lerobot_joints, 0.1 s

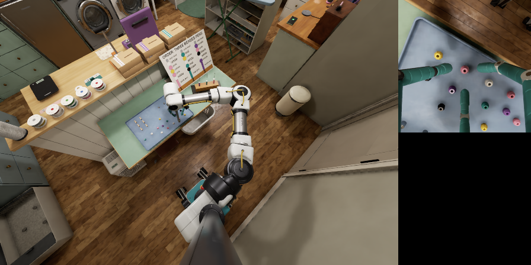R joints 96 53 -89 113 89 -91 -32, 582 -241 49, 0 0 -100, -2 100 0, 46, tips 0 -29 199, 25 15 200, -25 15 200. Torso joints 253. Base. Camera 130 -45 950, 27 -24 -93, -66 -75 0
{"j1.pos": 96.3, "j2.pos": 53.5, "j3.pos": -88.5, "j4.pos": 112.8, "j5.pos": 89.5, "j6.pos": -91.0, "j7.pos": -31.9, "grip.pos": 26, "thumb_x.pos": 0.0, "thumb_y.pos": -29.1, "thumb_z.pos": 199.4, "index_x.pos": 25.3, "index_y.pos": 14.5, "index_z.pos": 199.7, "middle_x.pos": -25.4, "middle_y.pos": 14.9, "middle_z.pos": 199.9, "t1.pos": 253.1, "forward.pos": 0.0, "left.pos": 0.0, "turn_left.pos": 0.0}

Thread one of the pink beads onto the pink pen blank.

{"j1.pos": 96.2, "j2.pos": 53.3, "j3.pos": -88.6, "j4.pos": 112.5, "j5.pos": 89.3, "j6.pos": -91.0, "j7.pos": -32.1, "grip.pos": 26, "thumb_x.pos": 0.0, "thumb_y.pos": -29.6, "thumb_z.pos": 199.3, "index_x.pos": 25.0, "index_y.pos": 14.6, "index_z.pos": 199.6, "middle_x.pos": -25.5, "middle_y.pos": 15.0, "middle_z.pos": 199.8, "t1.pos": 253.1, "forward.pos": 0.0, "left.pos": 0.0, "turn_left.pos": 0.0}
